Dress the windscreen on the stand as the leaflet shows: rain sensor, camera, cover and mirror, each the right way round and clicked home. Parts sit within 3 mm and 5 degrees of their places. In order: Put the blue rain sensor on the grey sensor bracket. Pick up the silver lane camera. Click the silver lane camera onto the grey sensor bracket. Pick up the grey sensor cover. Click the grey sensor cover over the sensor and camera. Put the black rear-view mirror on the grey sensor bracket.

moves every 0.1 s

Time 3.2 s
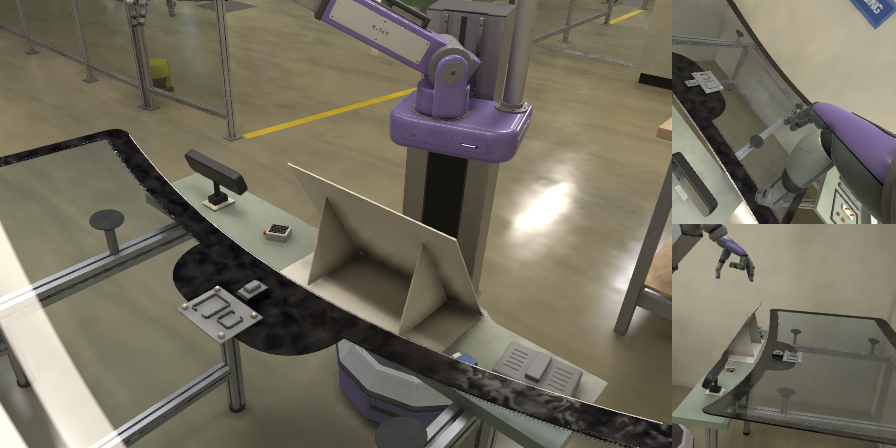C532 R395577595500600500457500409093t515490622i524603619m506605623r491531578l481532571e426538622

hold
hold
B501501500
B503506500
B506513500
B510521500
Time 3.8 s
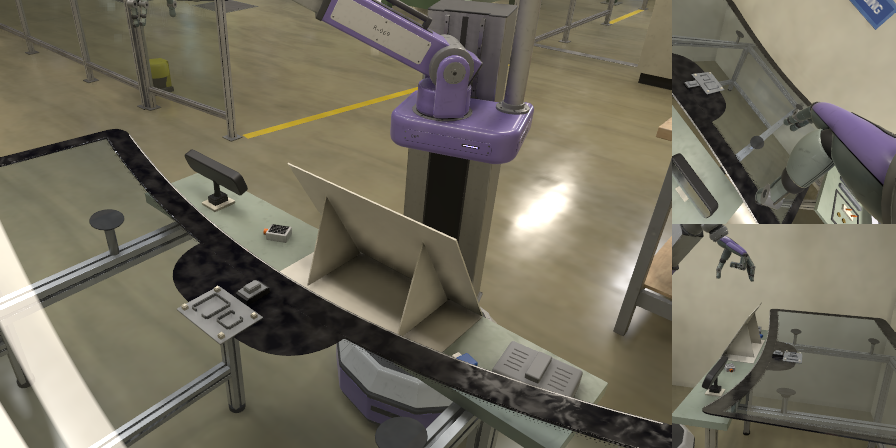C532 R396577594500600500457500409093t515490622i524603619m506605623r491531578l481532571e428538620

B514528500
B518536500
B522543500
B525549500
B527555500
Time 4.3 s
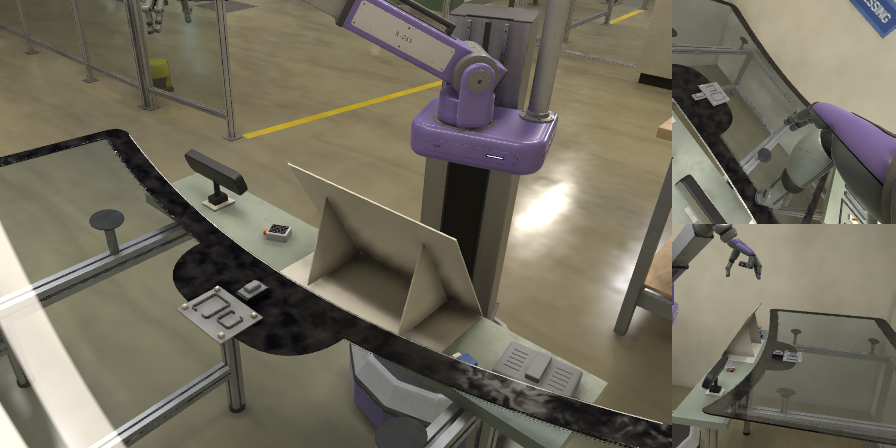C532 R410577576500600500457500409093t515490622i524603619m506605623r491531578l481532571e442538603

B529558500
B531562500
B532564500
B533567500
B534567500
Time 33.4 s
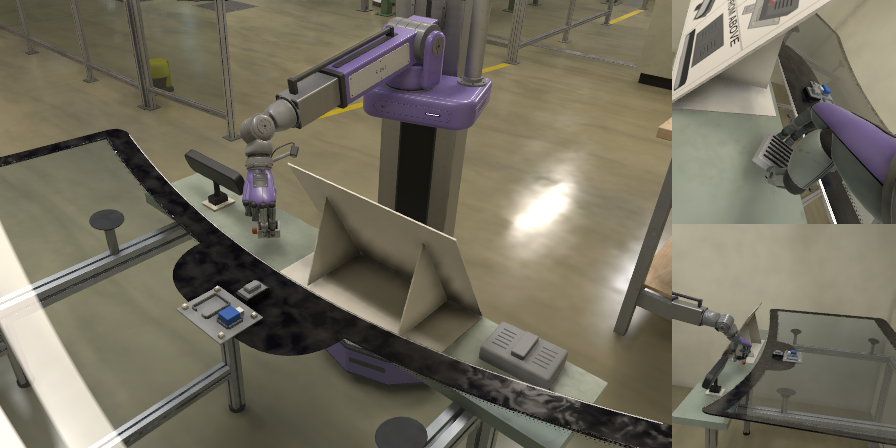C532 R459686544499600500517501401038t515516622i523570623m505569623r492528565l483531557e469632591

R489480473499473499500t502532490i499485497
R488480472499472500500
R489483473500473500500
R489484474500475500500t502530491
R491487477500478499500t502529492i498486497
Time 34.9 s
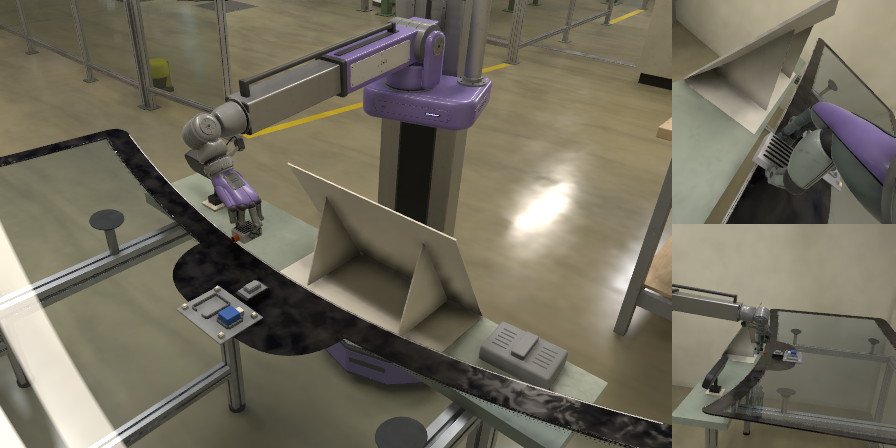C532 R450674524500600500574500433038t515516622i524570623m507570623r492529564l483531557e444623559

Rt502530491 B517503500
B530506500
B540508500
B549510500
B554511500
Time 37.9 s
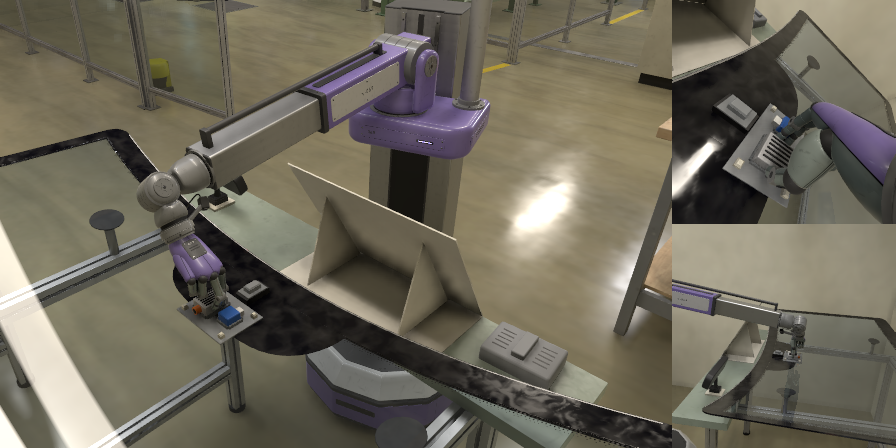C532 R438685474500600499573499432038t516516622i524569623m507569623r492529564l483531557e432632510

hold
R500498501
R500499501
R500502501
R500505501
R500508501
R500510501
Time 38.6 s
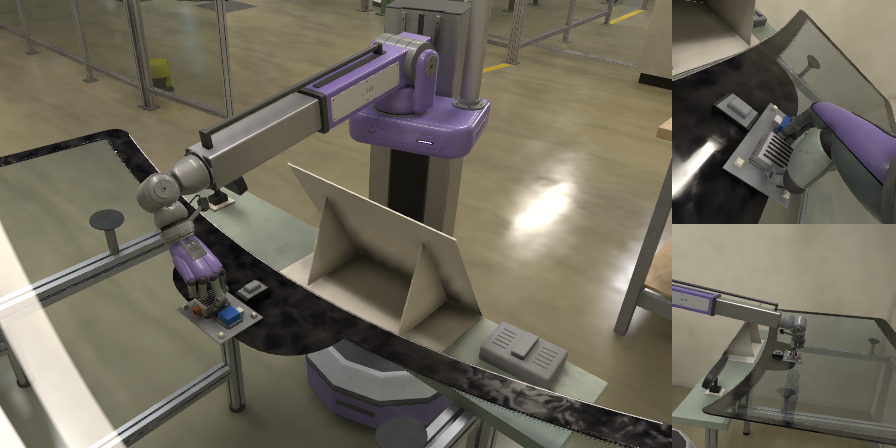C532 R438685474500600499573499432038t516516622i524569623m507569623r492529564l483531557e432632510

R500512500
R500512500i498484496m499483494
hold
hold
R500505500
R500500500
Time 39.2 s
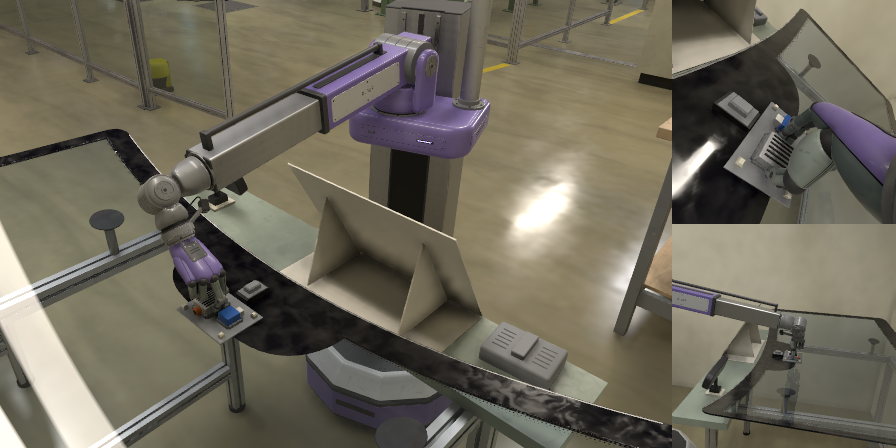C532 R438686475500600499573500432038t515516622i523569623m507569623r492529564l483531557e432633510

R500497500
R500494500
R500494501
hold
hold
R500496501t501516497i499492499m499491498r500500499
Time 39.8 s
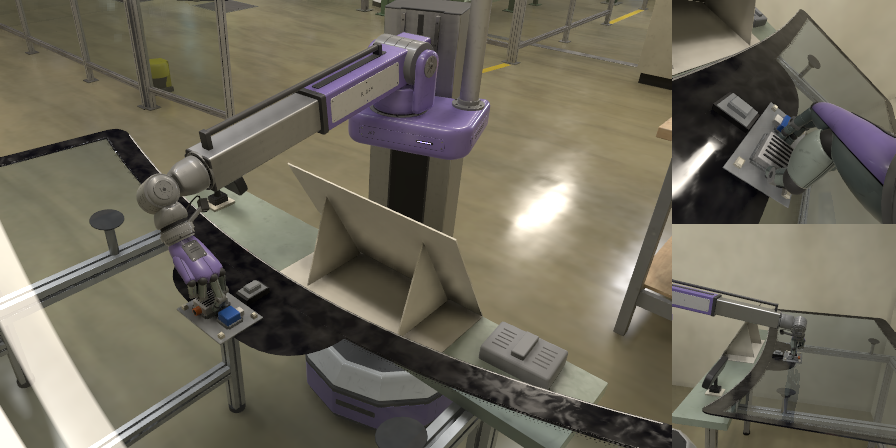C532 R438685474500600499573499432038t516516622i523569623m508569623r492529564l483531557e432632510

Rt501500500i500499500m500500499r500500501
R500494500t500499500i500501500m500501500r499500500
R500490501r500500499
R500485501t499500500i500501500m500501500r500500499
R500481501t500499500i500501500
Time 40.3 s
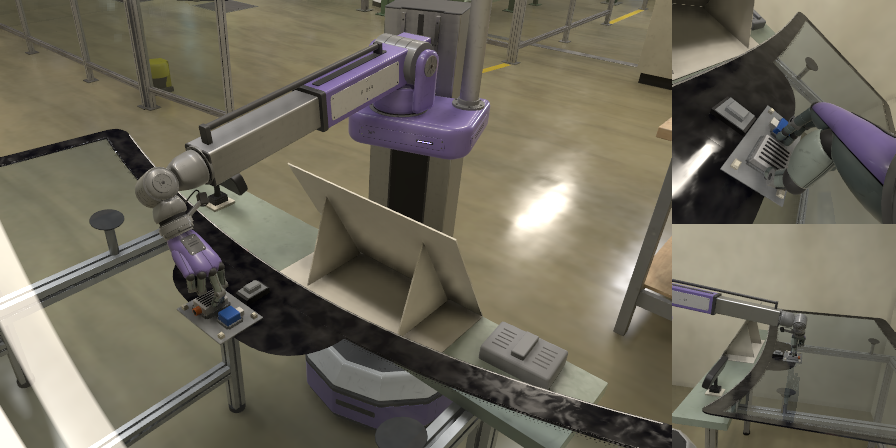C532 R438681474500600499573499432042t516514622i523571623m508571623r493529565l483531557e432629510

R500486501t500497500i500507500m500507500r500500503l500500502
R501494501t500496500i500510500m499510500l499501505
Ri500509500m499510500r499501509l500500506
Rt499500500l500501509
R500499501t499502500r499501505l500500505
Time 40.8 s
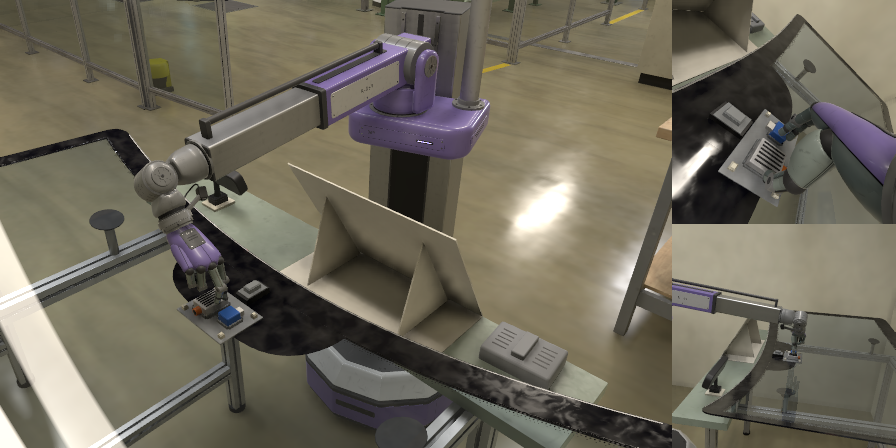C532 R438679474500600499573499432056t516511622i523581623m507582623r492530574l483531565e432626510

R503497500t499499500i500505500m500504500r500501503l500500504
R509493498501500500500t500496500i500507500m500506500r500501503l500501502
R519489494501500501500l500501502
R529488491502499502500r500501502l500501502
R539489488502499503500l500500503
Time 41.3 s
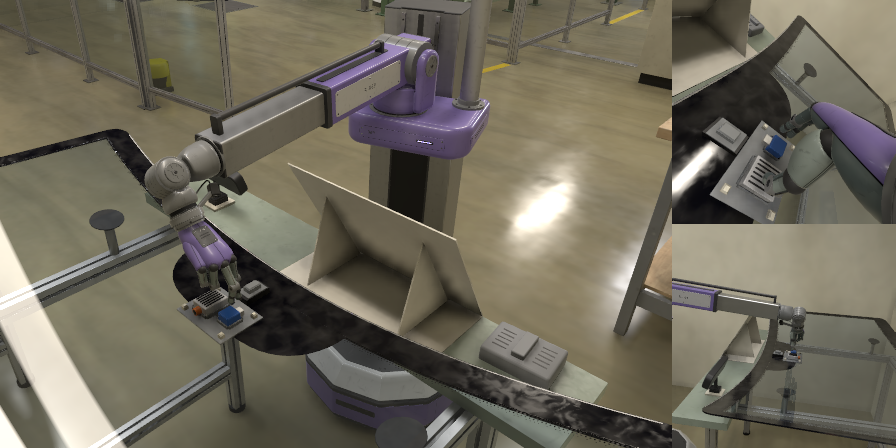C532 R445676472499600501574501432065t515508622i524588623m507588623r492531577l482532568e438623507

R548489484502498503500l500500503
R553489481502498504500
R556489479503498504500
R557489479503499504500
R558490478503498503500
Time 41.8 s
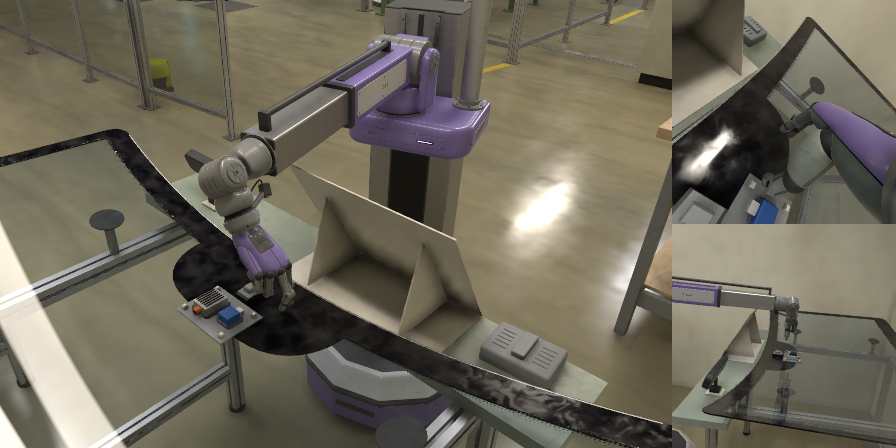C532 R473670462492599506575511435066t515507622i524588623m507588623r492531578l482532570e463617497

R558490478502498503500
R558491478502498503500
R558491478502499503500
R557491479502498503500
R558491479502498503500
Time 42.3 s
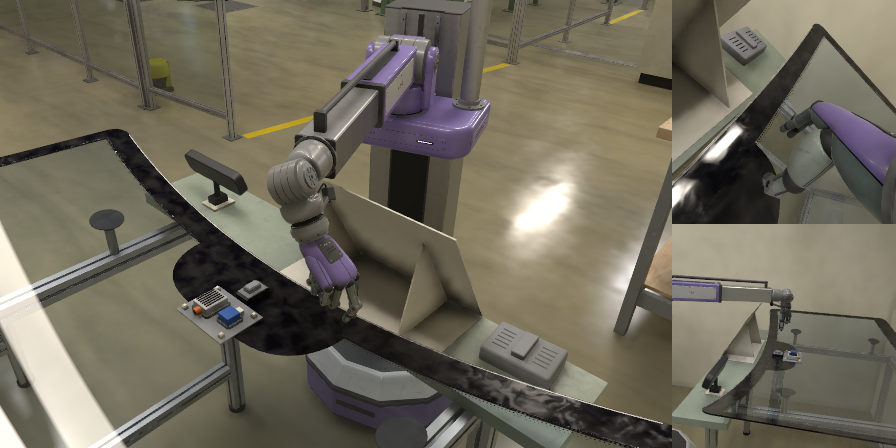C532 R501666450485598510576518438066t515507622i524588623m507588623r492531578l482532570e490612485

R557493480502498503500
R557494480501499502500
R559494480501499502500
R559495483
R560497485500499501500
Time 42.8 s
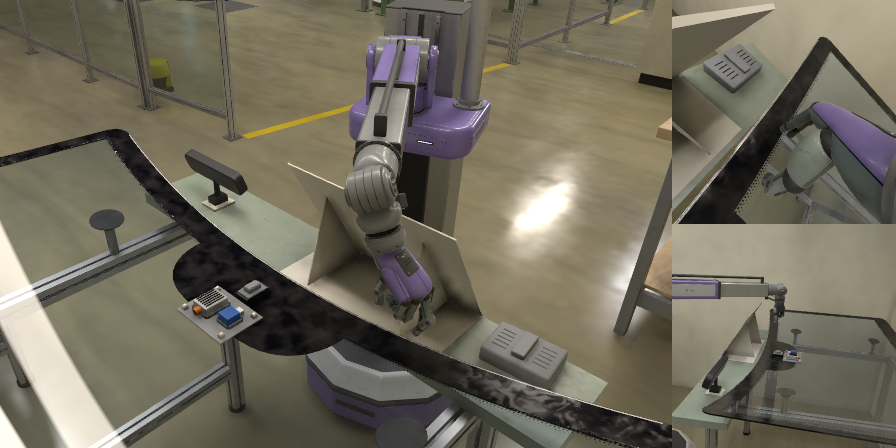C532 R530664440481597513577523440066t515507622i524588623m507588623r492531578l482532570e517609474

R558499488
R560501491499499500500
R561503495498499499500
R560506501497499498500
R558510507496500496500
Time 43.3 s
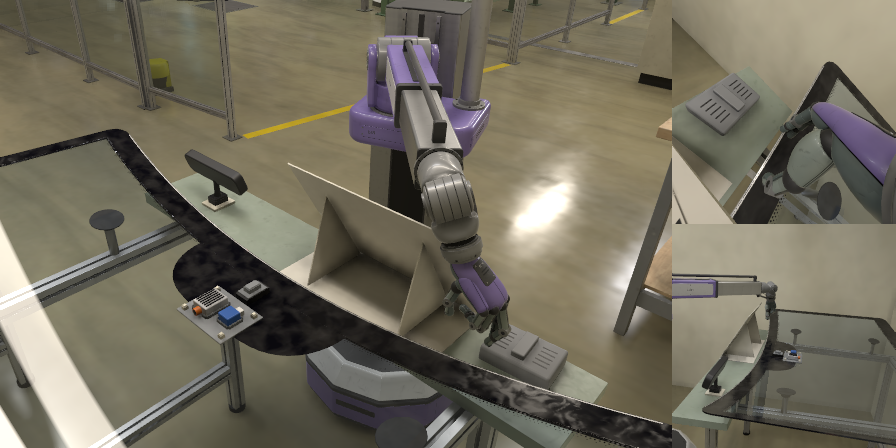C532 R557666437481598511578522441066t515507622i524588623m507588623r492531578l482532570e542611470

R557513514495500495500
R554516520493501494500
R548517525492501494500
R540518528492501494500
R531517527493501494500
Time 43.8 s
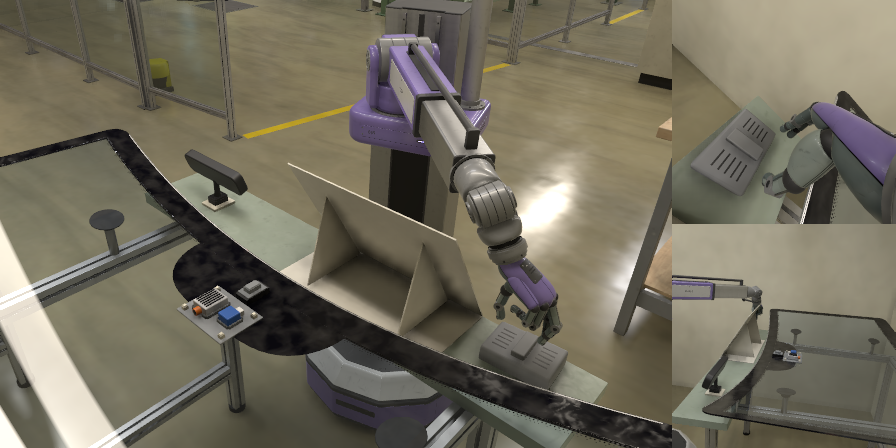C532 R584675447490600499578507438066t515507622i524588623m507588623r492531578l482532570e560620485

R522514522494501495500
R515512517495501496500
R509508511
hold
hold
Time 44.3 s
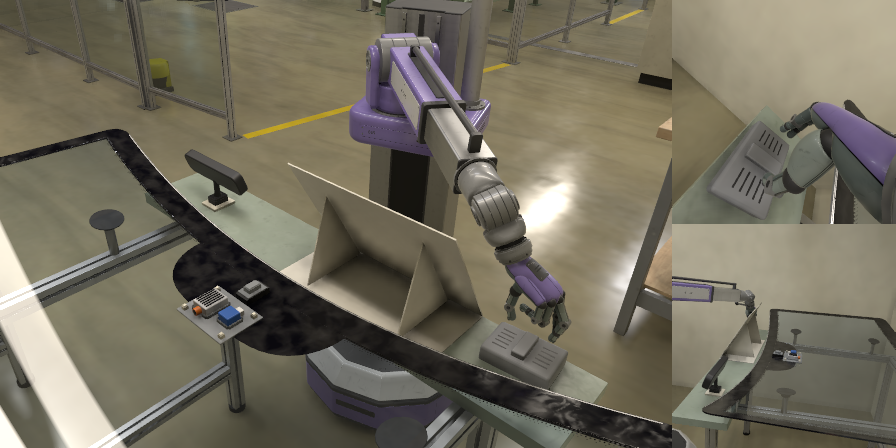C532 R590680452494600494577500437066t515507622i524588623m507588623r492531578l482532570e565627495

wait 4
R499498501
hold
hold
R499499501
hold
R499500501t500502500i500501500m500498500
R499506501t500505500i500497500m500495500
R498513500499500500500t500509500i500494500m500492500
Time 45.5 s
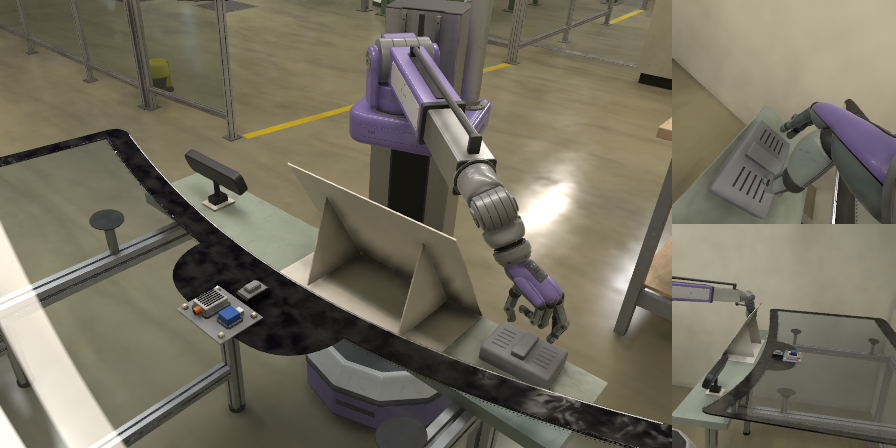C532 R590681452494600494578500437061t515510622i524587623m507585623r492531578l482532570e564627495

R498518500t500511500i500490500m500490500
R498519500i500490500m500489500
R498517500i500489500m500488500
R498513500t500503500i500489500m500488500
R499508500t500504500i500489500m500489500
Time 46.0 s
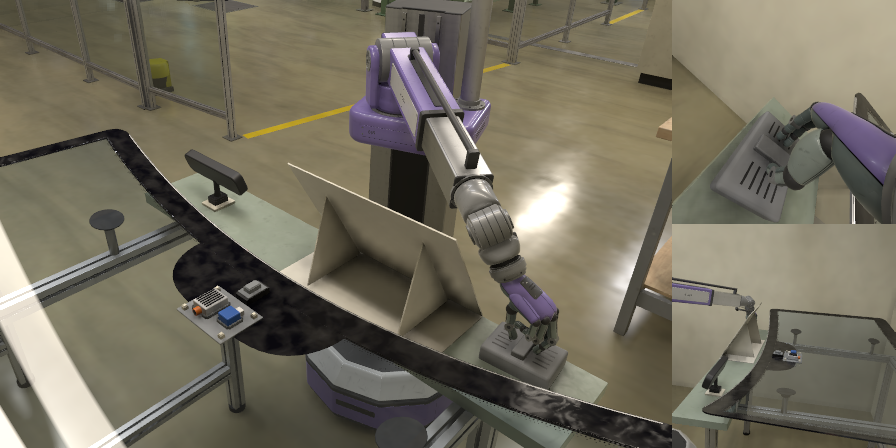C532 R589690452494600493578500437034t515520623i524571623m507568623r492531578l482532570e564635495

R499505501t500505499i500489499m500494499
R499502501t500507500i500494500m500495500
Rt500509500i500495500m500499500
Rt500505500i500501500
Rt501510496i499495498m499494497r500499498l500500499
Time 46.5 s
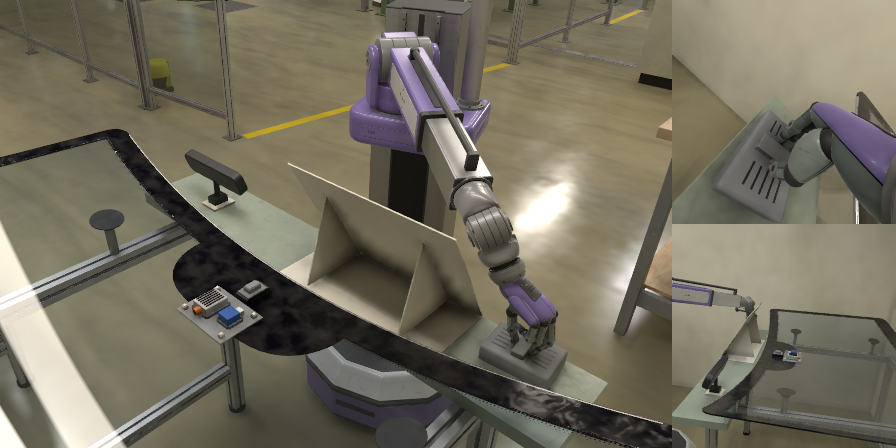C532 R589691452494600493578500437024t515526623i524564623m507564624r492531578l482532570e564636495

Rt502521492i498489497m499487494r500499496l501499497
Rt503528488i498484495m499484492l502499496
Rt503527489i498486496m499485493r500499496l502499496
Rt503528488i498485496m499484493r500499496l502499496
Rt503528489r500499496l501499496
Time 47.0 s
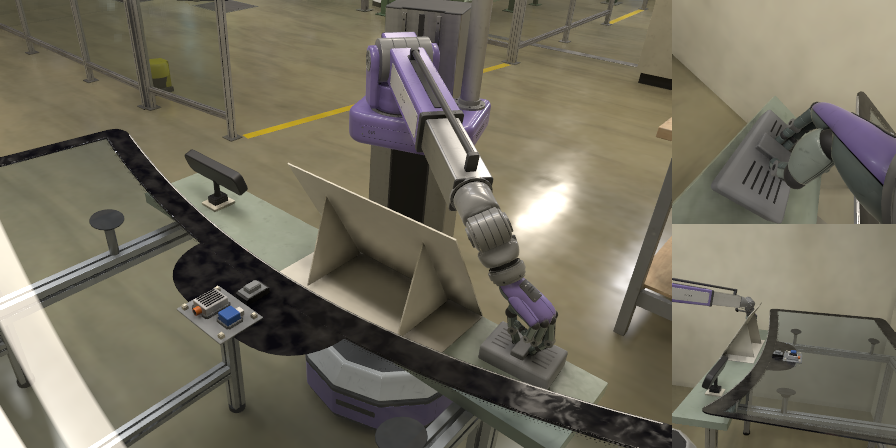C532 R589691452494600493578500437020t515527621i523562623m507562623r492530573l484530564e564636495

R500495500r500499496l501499496
R499488500r500499496l501500497
R498478498t503528488r500499496l500500497
R494470495r500499496
R489464488499500499500r500499496l500500498
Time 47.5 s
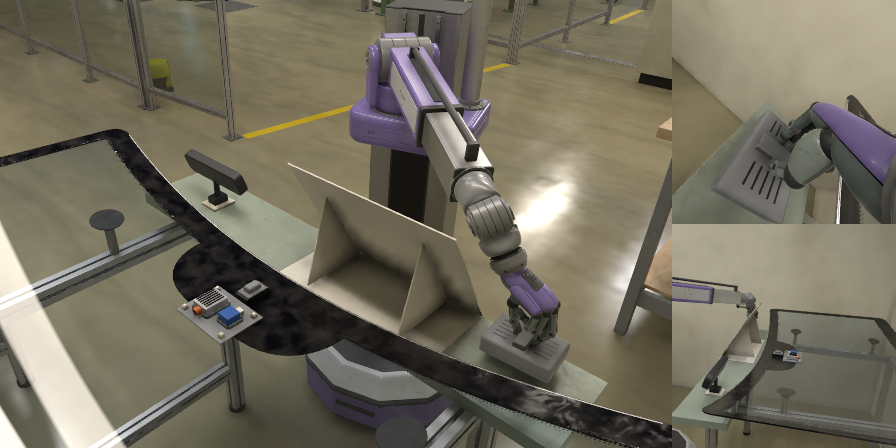C532 R588682450494600493578500437020t515527622i523562623m507562623r492528568l483530559e563630494

R483460481
R476459474r500500497l500501499
R471461470
R464465468499500499500
R460469469r500500497l501501500
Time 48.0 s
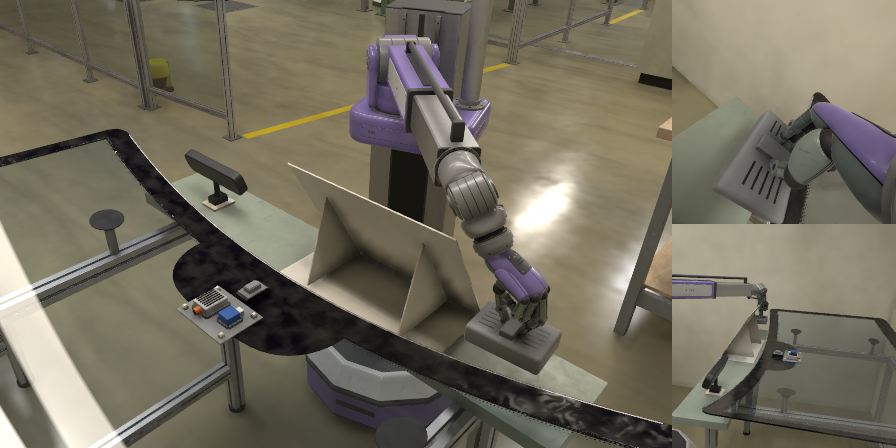C532 R577666438496600492578498437020t515527622i523562623m507562623r492528566l483531557e553615482

R454474472
R450479477499500500500
R446485483
R443491490
R441496497499501500500
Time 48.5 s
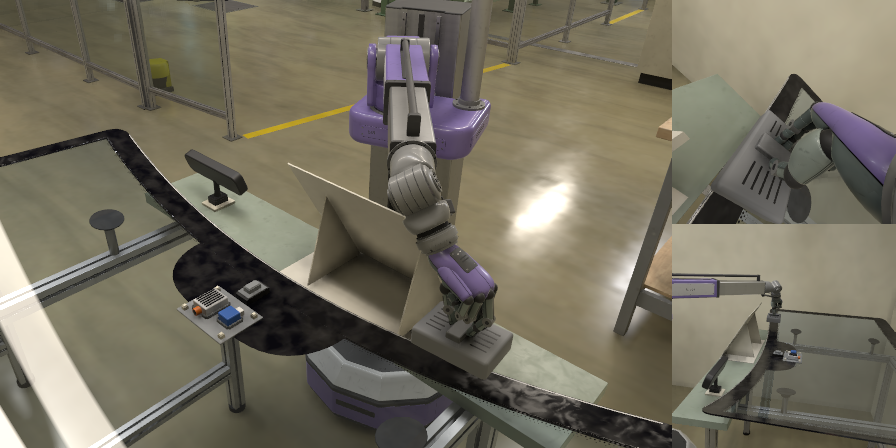C532 R549657427496600491578497437020t515527622i523562623m507562623r493528564l483531557e531608471

R442499505
R442502511
R442503515
R444504518501501500500
R445505521
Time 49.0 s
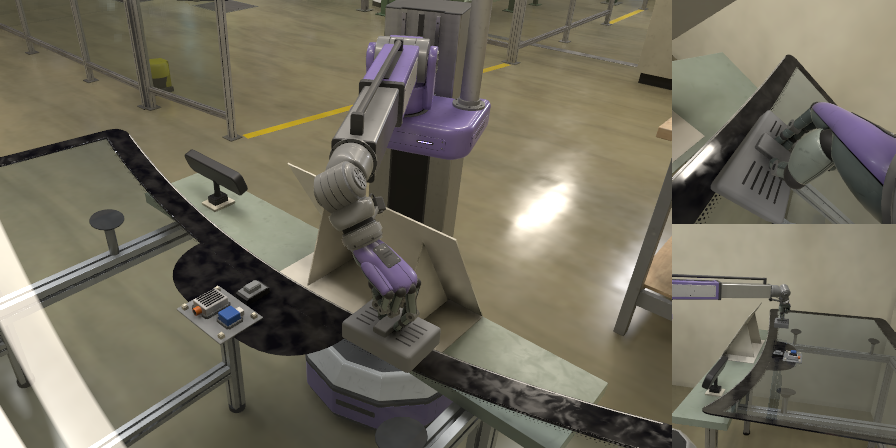C532 R521659432497600491577497436020t515527622i523562623m507562623r493528564l483531557e506610476

R446505523
R445505525500501501500
R446505526
R447505527500502501500
R447505527
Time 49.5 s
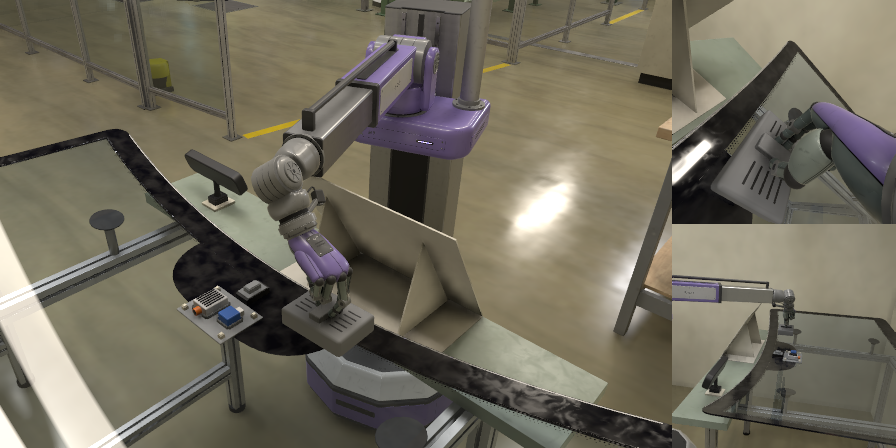C532 R497662443496599491576497435020t515527622i523562623m507562623r493528564l483531557e484612486

R447505528
R447505527501501501500
R448505528
R447505528501502501500
R447505529
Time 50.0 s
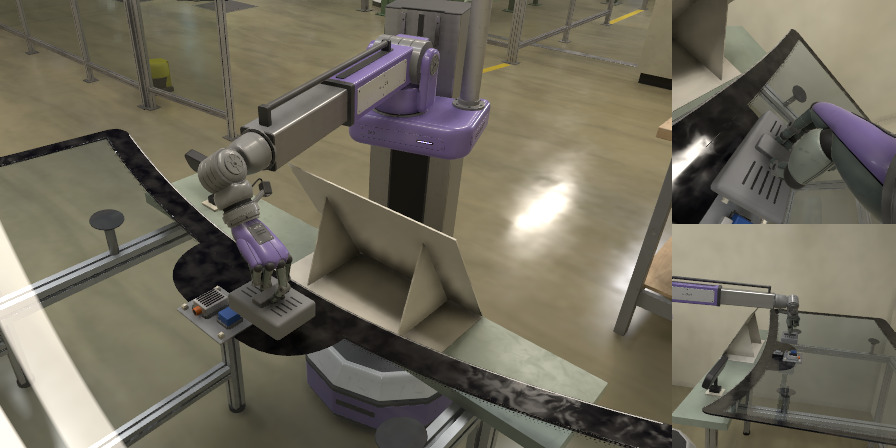C532 R468666457495600492574498433020t515527622i523562623m507562623r493528564l483531557e463615498

R449505527
R452506525501501501500
R457506522
R463506520
R472506516501501500500
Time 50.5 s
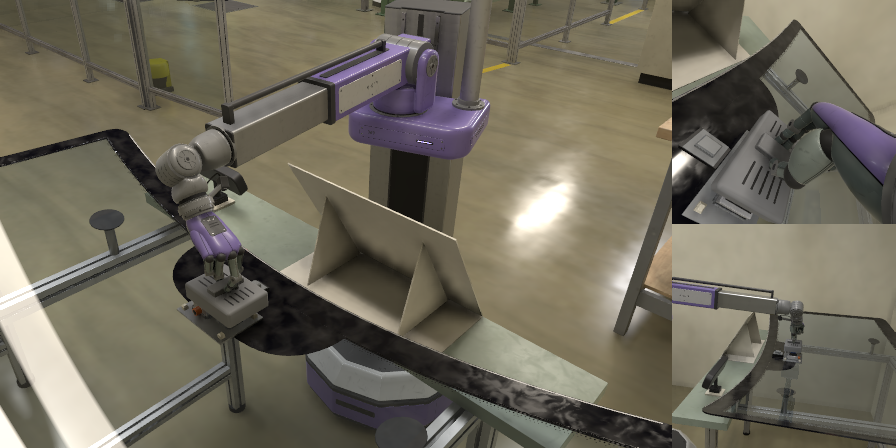C532 R447669468495600492574499432020t515527622i523562623m507562623r493528564l483531557e444618507

R480506511
R487505507
hold
hold
hold
Rt502527489i498484495r499501498
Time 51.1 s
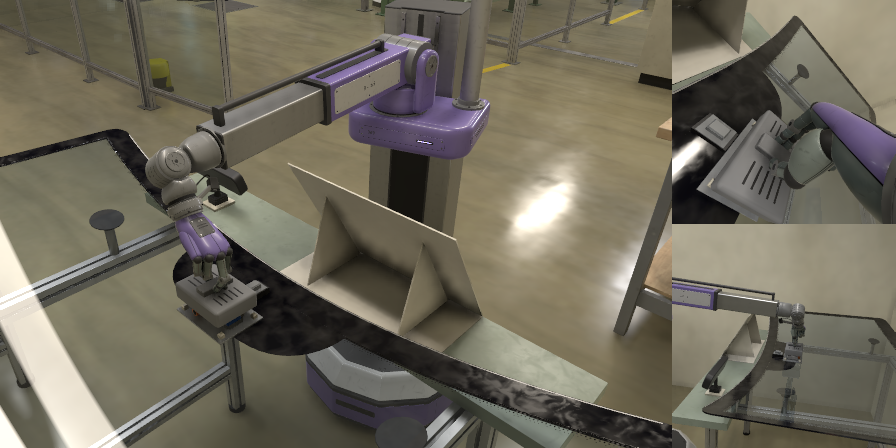C532 R443671470495600493573499432020t515527622i523562623m507562623r493528564l483531557e438620510

hold
hold
R501499501
hold
hold
hold
